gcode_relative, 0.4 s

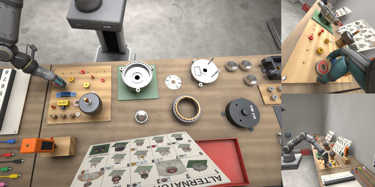R 516 -71 27, 0 0 -100, 37 93 0, 62, tips 13 2 104, 18 76 105, 3 77 105. Base. Camera 778 343 674, -35 -2 -94, -9 100 1

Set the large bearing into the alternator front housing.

G91 G1 X0.2 Y0.1 Z-7.3 A0.0 B0.0 C0.0 S62.1
